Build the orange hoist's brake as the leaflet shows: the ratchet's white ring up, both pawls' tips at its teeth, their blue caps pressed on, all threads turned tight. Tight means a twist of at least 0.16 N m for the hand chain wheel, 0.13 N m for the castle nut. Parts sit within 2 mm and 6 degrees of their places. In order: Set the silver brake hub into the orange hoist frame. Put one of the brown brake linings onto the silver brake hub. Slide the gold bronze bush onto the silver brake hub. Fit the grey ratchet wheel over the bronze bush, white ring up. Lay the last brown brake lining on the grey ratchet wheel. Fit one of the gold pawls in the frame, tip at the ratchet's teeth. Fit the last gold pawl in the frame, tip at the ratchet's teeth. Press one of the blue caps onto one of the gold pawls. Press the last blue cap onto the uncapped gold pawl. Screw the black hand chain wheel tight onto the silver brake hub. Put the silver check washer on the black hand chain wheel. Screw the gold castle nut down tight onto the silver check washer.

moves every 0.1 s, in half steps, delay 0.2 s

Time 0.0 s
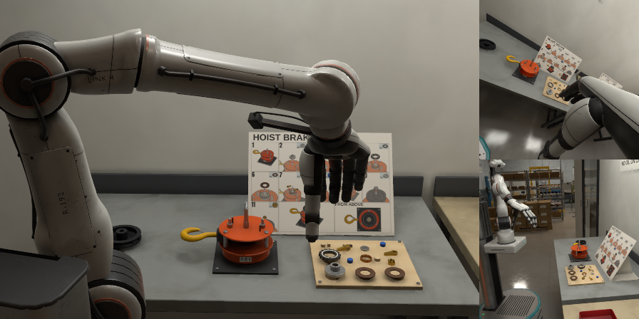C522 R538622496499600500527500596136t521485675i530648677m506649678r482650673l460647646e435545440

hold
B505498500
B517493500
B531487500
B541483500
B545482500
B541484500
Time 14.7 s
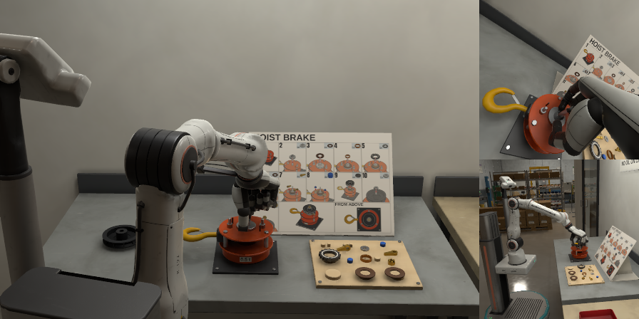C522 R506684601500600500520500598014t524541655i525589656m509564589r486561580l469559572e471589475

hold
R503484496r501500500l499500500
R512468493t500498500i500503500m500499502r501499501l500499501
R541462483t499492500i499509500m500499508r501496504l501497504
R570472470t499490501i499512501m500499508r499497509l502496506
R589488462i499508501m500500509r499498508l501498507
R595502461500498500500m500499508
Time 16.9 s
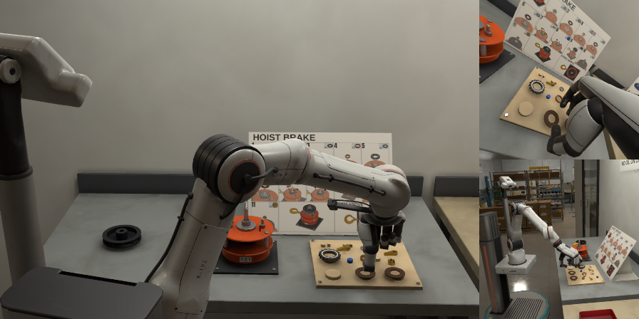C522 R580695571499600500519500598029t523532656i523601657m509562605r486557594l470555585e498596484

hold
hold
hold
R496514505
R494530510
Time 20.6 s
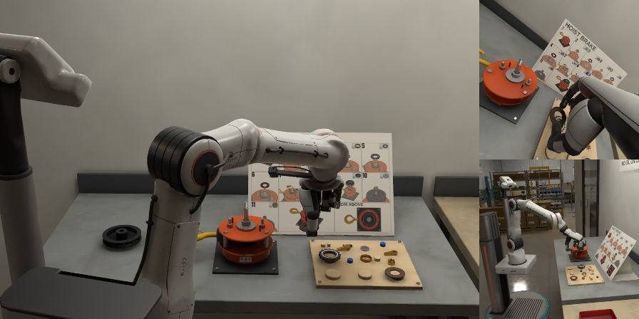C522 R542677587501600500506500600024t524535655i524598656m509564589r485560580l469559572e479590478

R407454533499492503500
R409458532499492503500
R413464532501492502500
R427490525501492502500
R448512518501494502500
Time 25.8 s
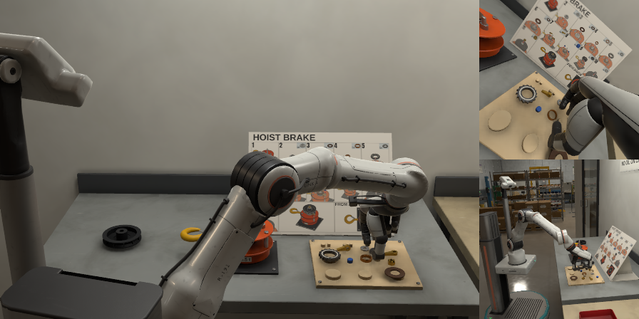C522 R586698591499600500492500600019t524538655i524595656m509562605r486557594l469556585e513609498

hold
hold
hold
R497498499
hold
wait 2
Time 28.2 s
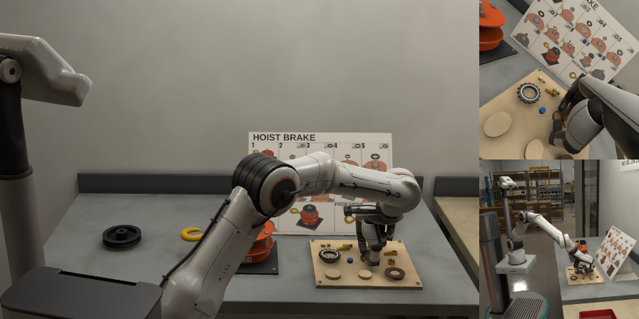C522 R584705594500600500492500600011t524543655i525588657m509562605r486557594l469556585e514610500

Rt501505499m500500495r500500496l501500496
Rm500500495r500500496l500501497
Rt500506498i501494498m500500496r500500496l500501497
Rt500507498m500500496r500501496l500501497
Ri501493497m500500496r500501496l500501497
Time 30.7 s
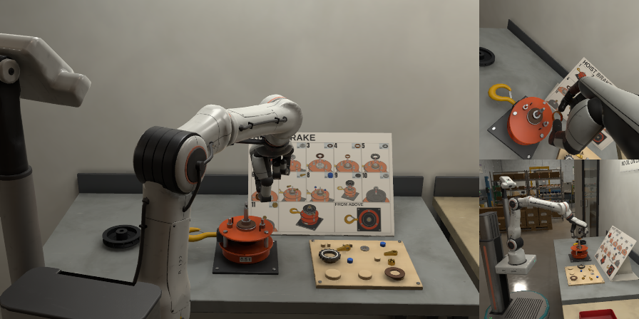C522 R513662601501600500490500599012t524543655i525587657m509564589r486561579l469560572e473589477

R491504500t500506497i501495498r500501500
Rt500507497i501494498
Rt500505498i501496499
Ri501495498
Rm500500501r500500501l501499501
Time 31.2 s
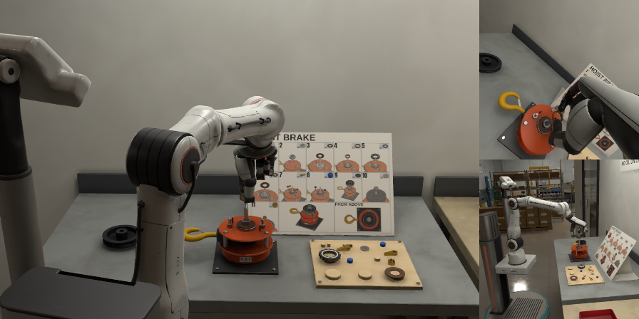C522 R505664601500600500489500599011t524543655i525587657m509564589r486561579l469560572e471589475

R502498499
R504498498
hold
hold
hold
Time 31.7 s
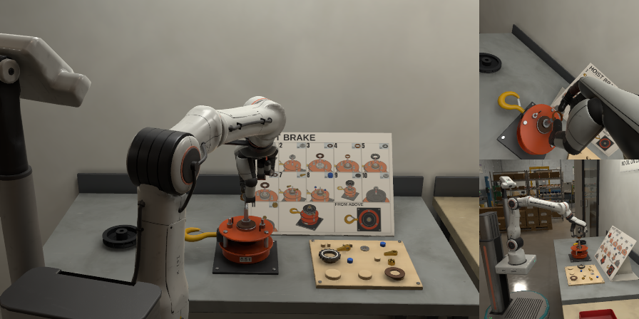C522 R506664601500600500489500599011t524543655i525587657m509564590r486561581l469559573e472589475

R499504498
R499510498
R499526498
R501540497
R501550497
R502550499500500500500
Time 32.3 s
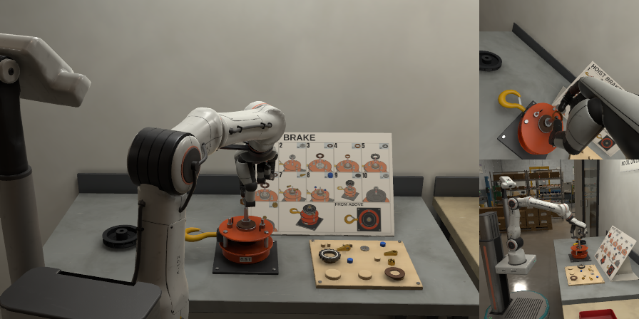C522 R505668601500600500489500599011t524543655i525587657m509564590r486561581l469559573e472589475

R499542498
R499532498
R501522497t501505498
R501518497t501504499i501496498
R499508498t500501499i500499499
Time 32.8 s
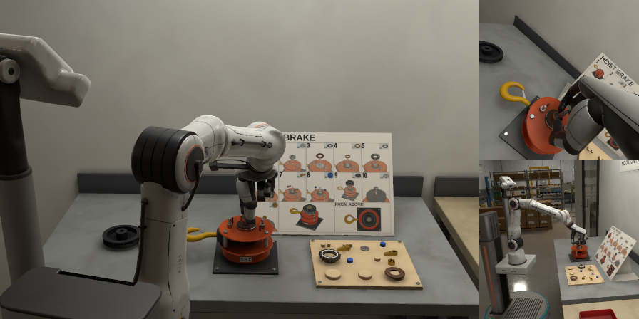C522 R505680601500600500489500599011t524543655i525587657m509564590r486561581l469559573e473589478

Rt500499500i500501500
Rt500498500i500502500
Rt500497500i500503500
Rt500497500
Rt499497500i499503500
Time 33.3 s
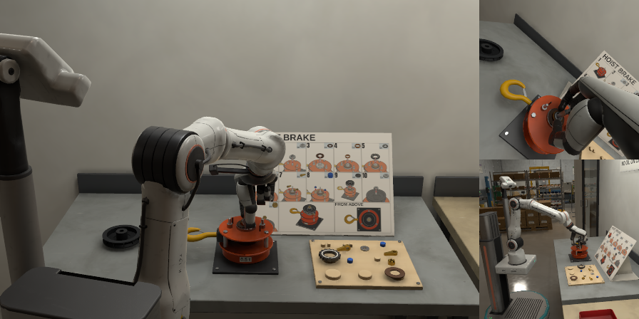C522 R505682601500600500489500599013t524542655i525588657m509564590r486561581l469559573e473589478

Rt500499500
hold
hold
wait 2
R501480497
R501458497
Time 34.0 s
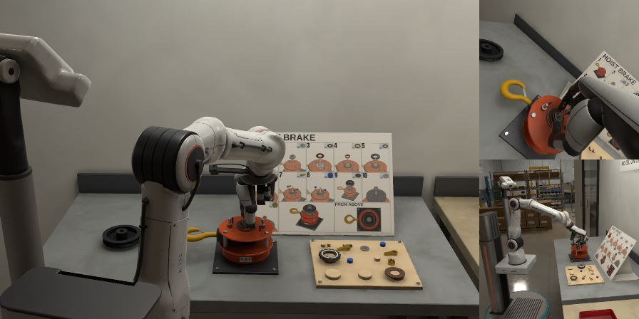C522 R505682601500600500489500599018t524539655i524592657m509564590r486561581l469559573e473589478

R499430498
R499414498t500501500i500502500m500498507r500500504l500499502
R499418498m500498510r500497508l501497508
R499432498i500501499m500499510r500499506
R500462500m500500507r499501505l501499503
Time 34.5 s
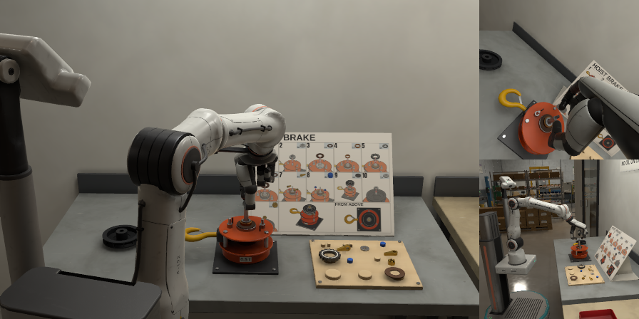C522 R505666601500600501489499599017t524539655i524593657m509562595r486561583l469558575e472589475

Rm500500505r500500503l500500502
Rr500500503l500500503
R501500497r500499502
Ri500500501r500499502
Rt500497505i500504506m499500506
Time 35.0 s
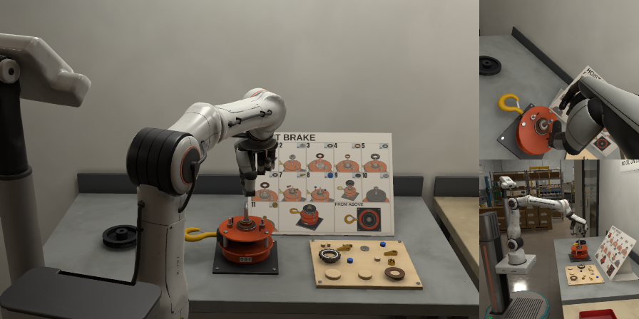C522 R505659601500600500489500599016t524540655i524594656m509562605r486559591l469556583e472589475

Rt500482518i497522519m498503528r500499501
Rt501464522i504541521m497532559r500499501l501500501
Rt499457513i507540511m499576561r500499501
Rt497465502i506525500m501571537r500499501
Ri506511498m503550509
Ri504506498m502521500
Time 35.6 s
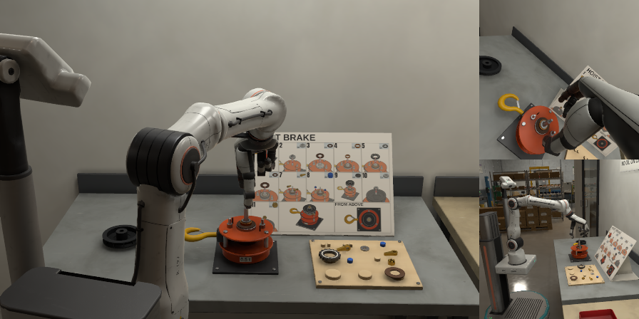C522 R505659601500600500489500599092t524503678i527636679m506598669r486558593l470556584e472589475

Ri503503499
Rt500499500m500503500
hold
R501484497
R505468497t500503501i500493501m500498500
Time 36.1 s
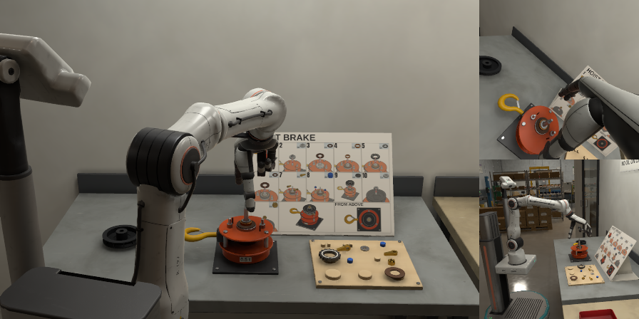C522 R505659601500600500489500599136t521484675i533649677m509649678r486557594l470556584e472589475

R520466494t500508502i500488502m500492500
R535474493t500513501i500485501m500488500
R545494492t500512500i500488500m500488500
R547512491t500510500i500490500m500488500
R549524490t500510500i500489500m500488500
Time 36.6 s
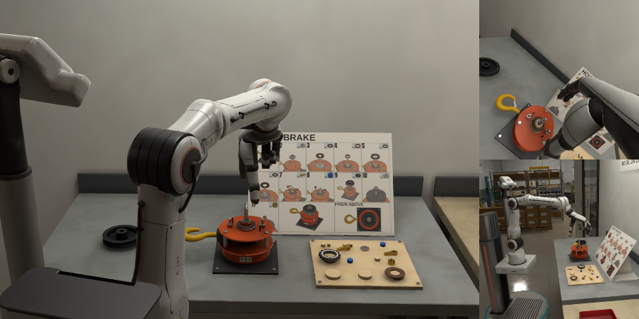C522 R510653600500600500489500599124t522493677i533636678m509641678r486557594l470556584e472589475

R547526491t500512500i500489500m500488500
R545526492t500510500i500489500m500488500
R547528491t500510500i500489500m500488500
R545528492t500510500i500495500m500489500
R545530490t500509500i500496500m500495500
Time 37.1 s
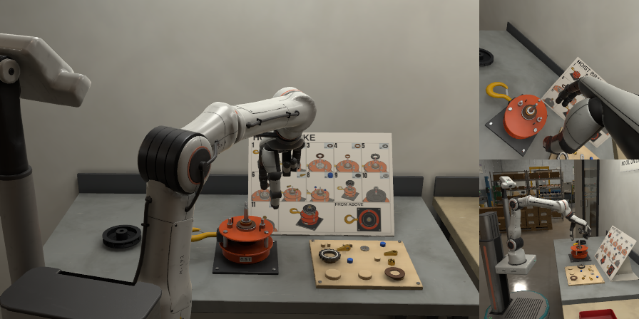C522 R523659598500600500489500599087t522511677i533618678m509621678r486557594l470556584e476590479

R545528490t500502500m500497500
R545528490499502498500t500502500
R545528492t500502500i500498500m500497500r500500499
R544530493t500501500i501500500m500499500r499500500
R545530490t500501500r500500501
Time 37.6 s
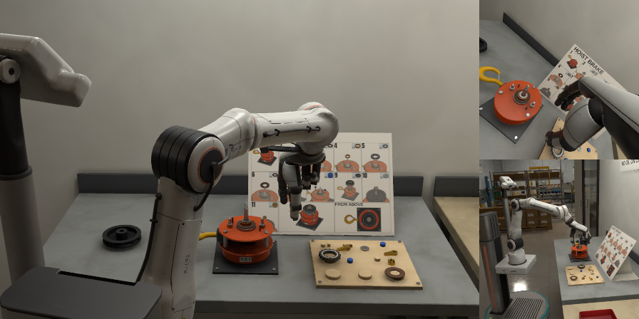C522 R535667596500600500489500599068t522521677i533610678m509611678r486557594l470556584e481591483

R545528490i500501500r500500501
R545528490
R543530491
R541532492502502499500
R541532492
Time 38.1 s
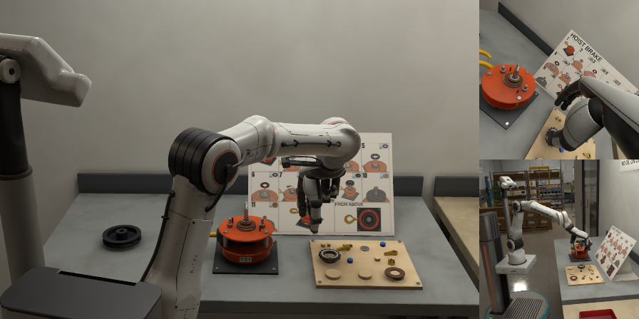C522 R548676594500600500490500599066t522523677i534610678m509610678r486557594l470556584e488593487

R538536491
R533540494
R522542495
R513542495
R507526496
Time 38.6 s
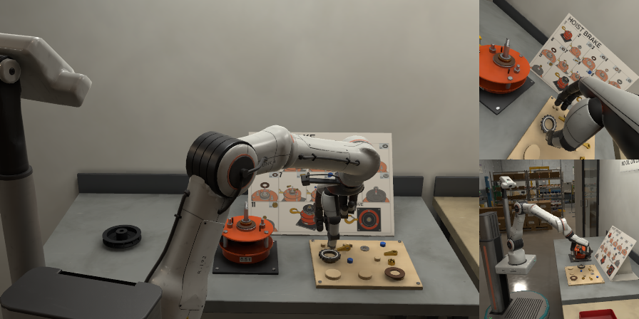C522 R559686593499600500490500600066t522523677i534610678m509610678r486557594l470556584e495597491

hold
hold
hold
hold
hold
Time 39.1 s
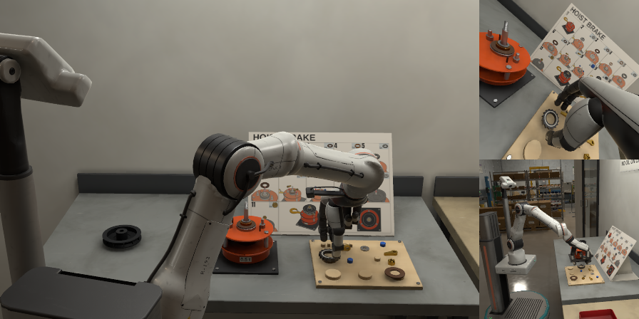C522 R561692592500600500490500600066t522523677i534610678m509610678r486557594l470556584e497598492

R497498499
hold
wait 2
R496514500
R492530502
R492534502
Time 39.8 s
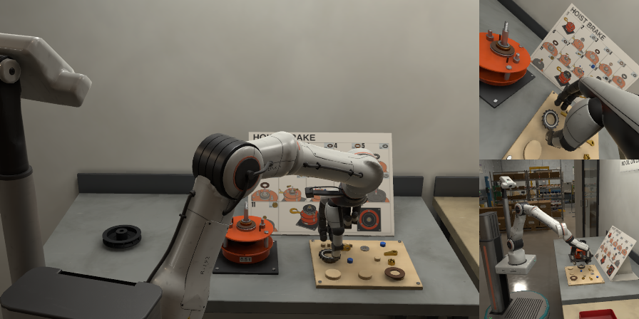C522 R561692592500600500490500600066t522523677i534610678m509610678r486557594l470556584e497598492

R496524500
R496512497
hold
R499498498
Rt500503500i500497500m500497500
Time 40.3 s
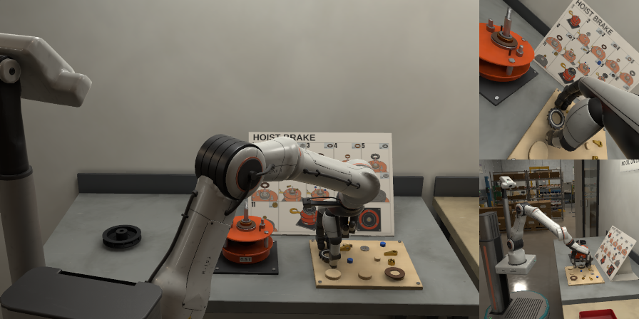C522 R559699593500600500490500600066t522523677i534610678m509610678r486557594l470556584e498599493

Rt500505500i500494500m500495500
Rt500505500m500495500
Rt499505500i500494500m500495500
Rt499504500i500494500m500495500
Rt500504500i500494500m500495500
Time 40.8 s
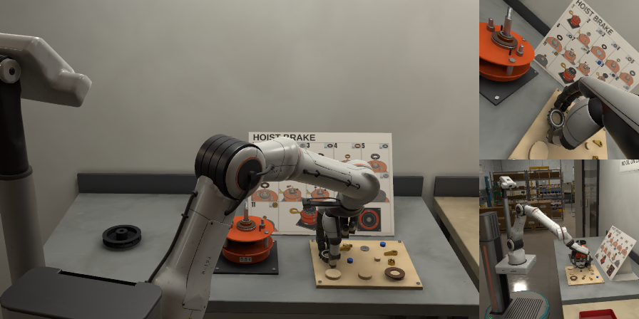C522 R559699593500600500490500600056t522528677i534604678m509604678r486557594l470556584e498599493

Rt500501500i500498500m501500500
Rt501506499i500498499m500499499r500500499l500500499
Rt501511498i499496499m500496499r500500496l500500496
Rt501514497i499493498m500494498r500500496l501501496
Rr500500496l501501496
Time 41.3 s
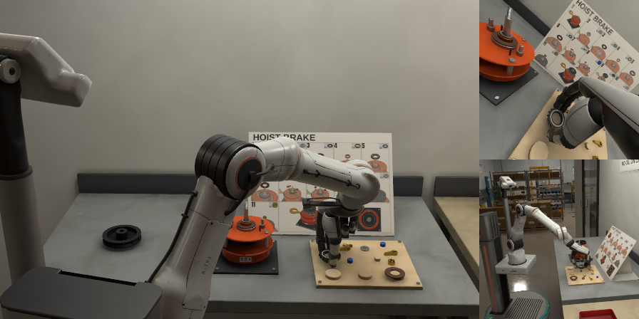C522 R559699593500600500490500600050t521530677i534601678m509602678r486557593l470556584e498599493

Rt500512498i499492499m500493498r500500496l501501496
Rr500500496
Rr500501496l500501497
Rr500501496l500501497
R499494498
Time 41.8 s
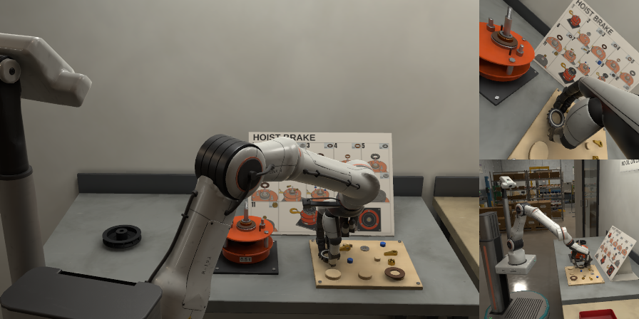C522 R559699593500600500490500600047t521531676i534600678m509600678r486557586l470557577e498599493

R495478498r500501496l500501497
R487458500
R463438503500498500500
R440426507500496500500t501513498r499502499l500501499
R421424510
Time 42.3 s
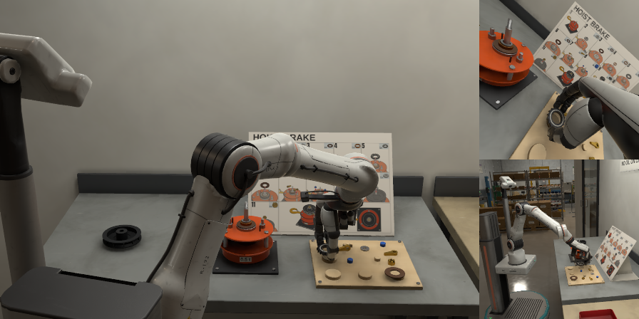C522 R557694593500600501490499600047t521531677i534599678m509600677r486558581l469559573e496598492

R411430511498496501500
R409434512498496501500m500495499r500502499
R409432512500496500500
R411434511
R411436511499496503500
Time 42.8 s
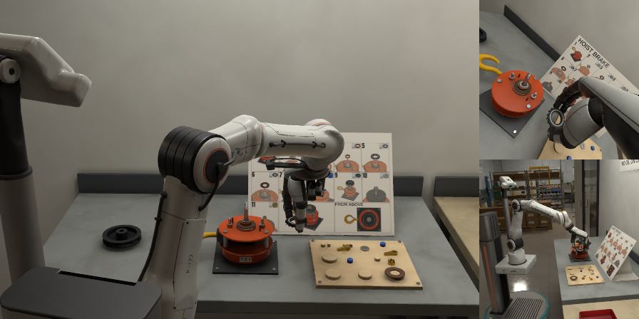C522 R535675596501600500487500599047t521531677i534600678m509600678r486561580l469560572e483592484

R408438510499496503500
R409448512501496502500
R421476510501496502500
R445506507
R474512502
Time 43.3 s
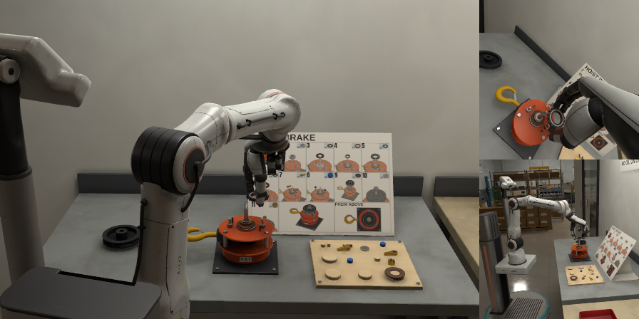C522 R510659600501600501484500599047t521532677i534600678m509600678r486561579l469560572e473589476

R493504499
hold
hold
hold
hold
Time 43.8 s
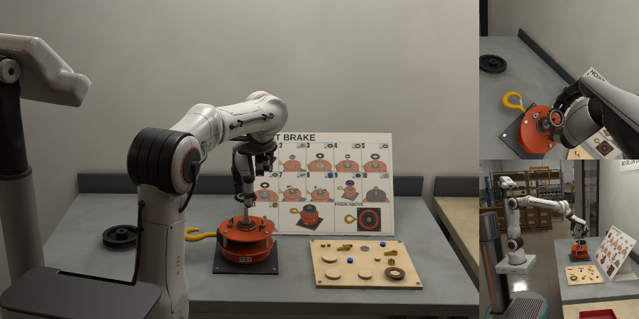C522 R505661601500600500484500599047t521532677i534600678m508600678r486561579l469560572e472589475

R502500499
hold
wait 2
R501502497
R501508497
R499522498
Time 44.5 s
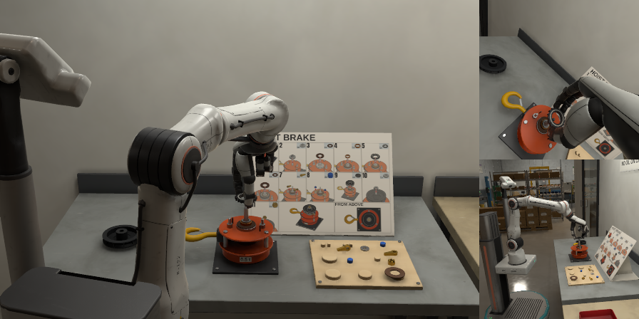C522 R505662601500600500484500599047t521532677i534600678m508600678r486561579l469560572e472589475

R499536498
R501548497
R501550497500500500500
R499544498
R500534500
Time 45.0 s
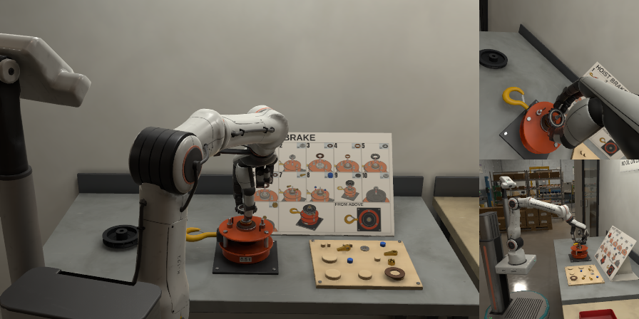C522 R505671600500600500483500599047t521532677i534600678m509600678r486561579l469560572e472589476

R502524499
R501518497t501509499i499494499m500495499
Rt500503500i500498500m500498500
R499500498t500499500i500501500m500501500
Ri500502500m500502500
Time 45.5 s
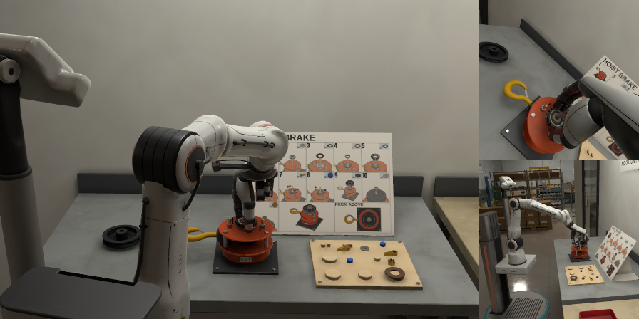C522 R505679601500600500483500599048t521531677i534600678m508600678r486561579l469560572e473589478

Rt500499500i500502500m500502500
Rt500498500i500502500m500503500
Rt500495500i500507500m500506500r500499502l500499502
Rt500495500
Rt500497500r500497508l501497507
Rr500498505l502496506
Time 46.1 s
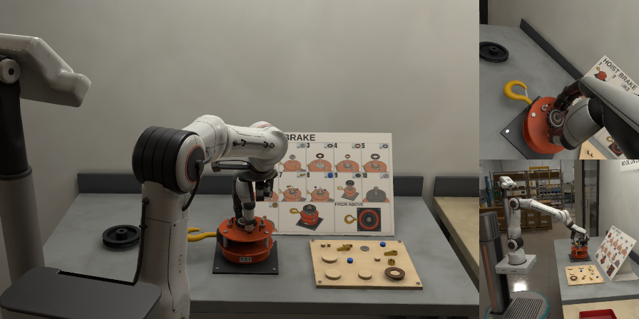C522 R505679601500600500483500599059t521526677i534606679m508606678r486560581l468559573e473589478

Rr500496506l501498507
Rr500498505l501500505
hold
Rr500500503l500500502
Rr500501502
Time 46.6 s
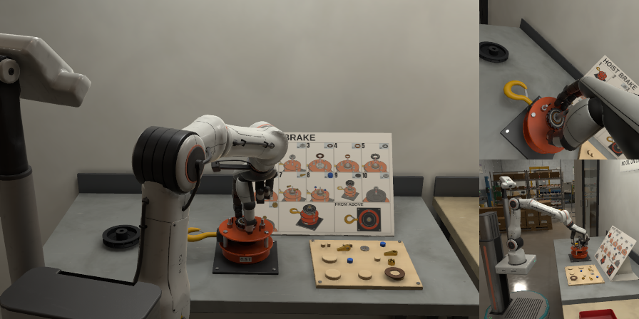C522 R505679601500600500483500599063t521524677i534609679m508608678r486556590l470556583e473589478

Rr500501502l500500501
hold
R501496497
R499482498
R499464498
R499440498
R501424497
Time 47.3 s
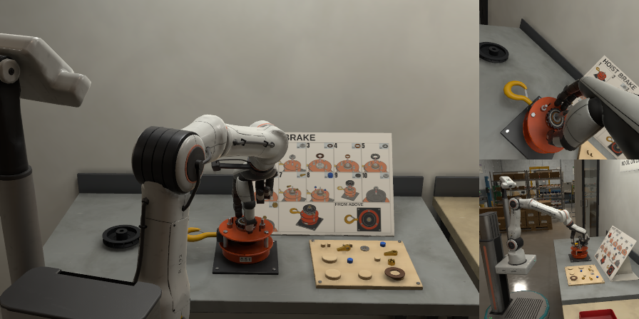C522 R505678601500600500483500599063t521524677i534609679m508608678r486557593l469556584e473589478

R501426497
R501442497
R500468500
R500490500
hold
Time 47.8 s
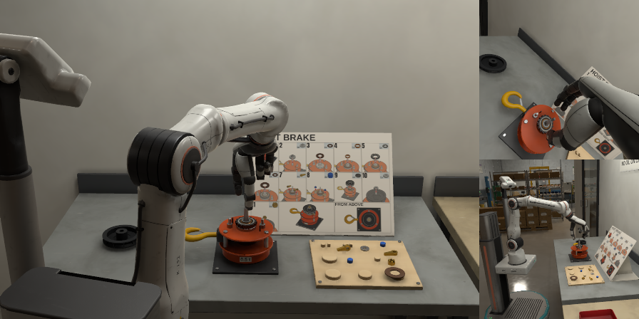C522 R505661600500600500484500599063t521524677i534609679m508608678r486557593l469556585e472589475

hold
hold
Rt500496501i498506501m500494497
Rt500484502i495519502m499475482
Rt500471501i493526501m499457455
Rt501470498i492529497m500466442
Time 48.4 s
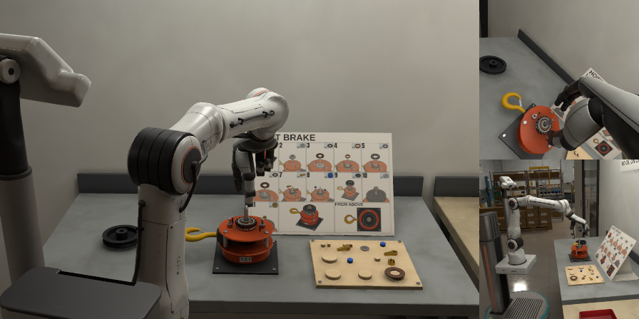C522 R505659601500600500483500599066t521521678i533613680m508603675r486557593l469556585e472589475

Rt500478496i492520496m501483457
Rt500489497m501497477
Rm501500490
hold
R501496497
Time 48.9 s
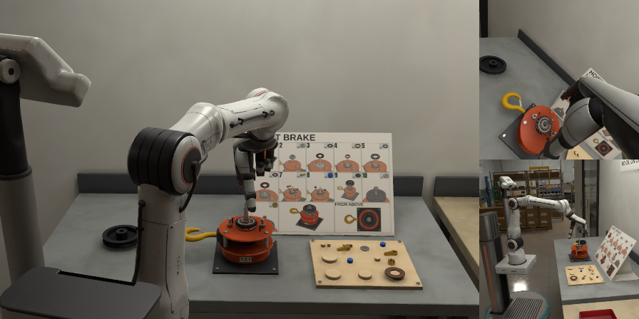C522 R505659601500600500484500599096t521485675i522644678m508561609r486557593l469556585e472589475

R503480496
R507466496t501503501i500499500
R525466491t500508501i500493500
R542480485t500511502i500491500
R554496483t500512500i500492499
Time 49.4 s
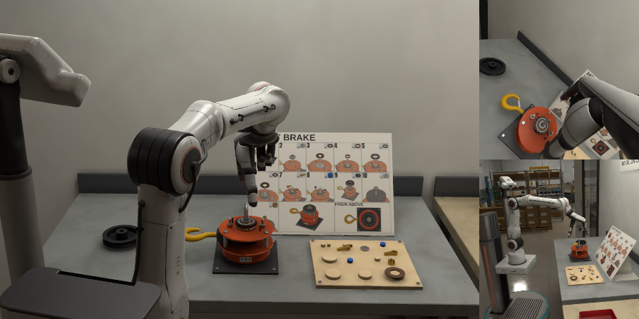C522 R506655600500600500483500599094t521486676i522640679m509562606r486557593l469556585e472589475

R558510481t500511500i500491499
R558518481t500510500i500489500
R558522481t500512500i500488500
R556522482t500511500i500488500
R555522480t500510500i500489494
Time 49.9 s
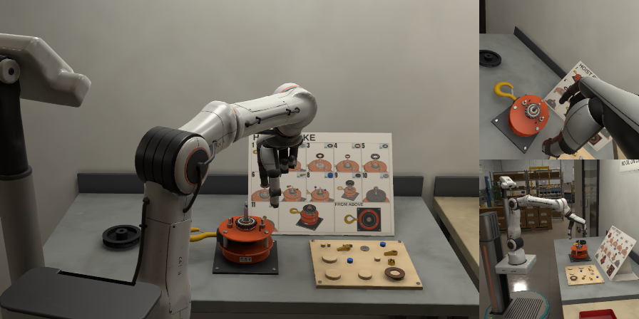C522 R521656596499600500483500599067t521505677i522623678m509562606r486557593l469556585e475589477

R555522480t500509499i500488486
R558522481t500509495i501489481
R556520482t500510488i500497491
R556522482t501509483i501499494
R555522480t500504491
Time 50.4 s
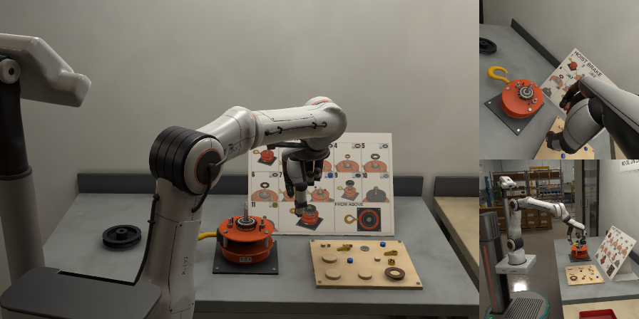C522 R537663591499600500483500599038t522522673i523602660m509562606r486557593l469556585e480590480

R555522480t500503493i500499499
R555522480t500502500i501497499m500500498r500500499l501500499
R556522482t500501497i500500499m500500499r500500501l501500500
R556522482t500501501i500499499r499500500
R555522480t501501496i500501500m500500501r500500501
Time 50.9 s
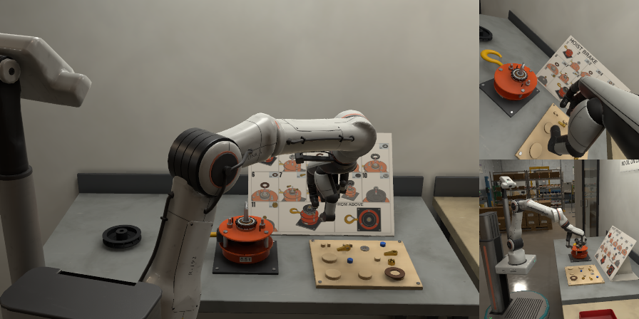C522 R552669586499600500483500599030t522531660i523601657m509562605r486557593l470556584e487593484

R555522480
R554520483
R556522482
R555522480
R555522480
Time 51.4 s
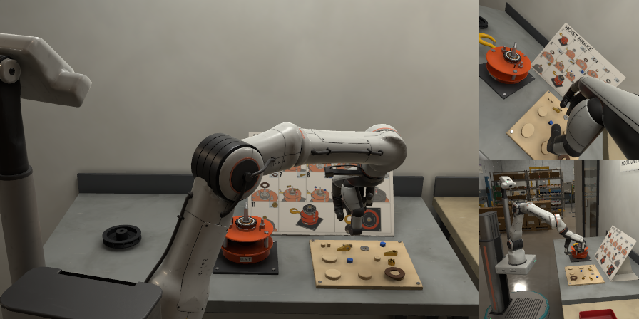C522 R568675581499600500483500599029t523532655i523601657m509562606r486557594l470556585e497596487

R553522481
R553522481
R555522480
R554522483
R554524483
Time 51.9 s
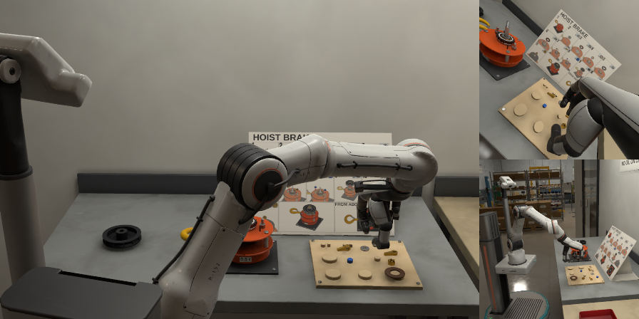C522 R584682576499600500483500599029t523532655i523601657m509562606r486557594l470556585e507602490

R548530484
R544536484
R532542488
R520542492
R507526496
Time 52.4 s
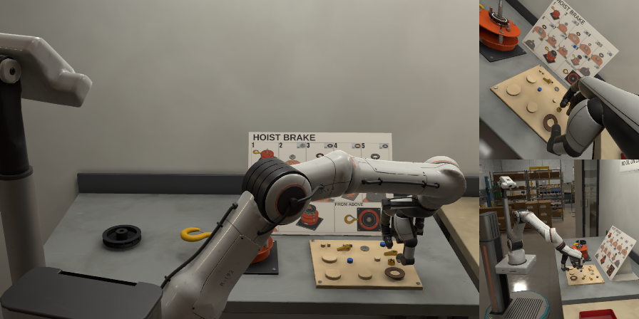C522 R597691572499600500483500599029t523532655i523601657m509562606r486557594l470556585e518610492

hold
hold
R497496499499500498500
hold
hold
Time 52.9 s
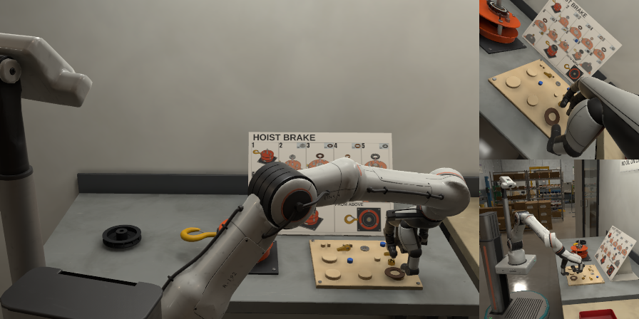C522 R599696571499600500483500599029t523532655i523601657m509562606r486557594l470556585e521612492

hold
hold
hold
R495496498
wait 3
R496514505
